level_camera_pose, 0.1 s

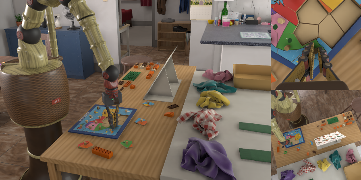R -132 693 1226, 0 100 0, 93 0 37, 9. Base. Camera 725, -1 38 92, 100 3 0
R467673557500600500593500537009 B500500500

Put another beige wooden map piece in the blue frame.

R467673557499600500593501537025
